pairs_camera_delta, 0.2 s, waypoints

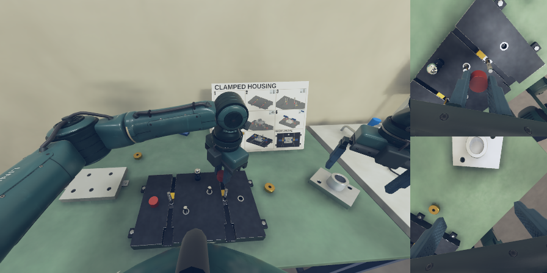R 380 95 378, 0 76 65, 81 38 -44, 110. L 49 109 438, 0 77 64, 56 53 -64, 27. Base. Head -3 40. Camera 502, 0 -77 -64

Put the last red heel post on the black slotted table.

R: position x=+0 y=+0 z=+0 rotation rx=+0.0 ry=+0.0 rz=+0.0 | L: position x=+46 y=+23 z=+5 rotation rx=+0.1 ry=+0.2 rz=-0.2 grip=-27 | base forward=+0 left=+0 turn_left=+0.0
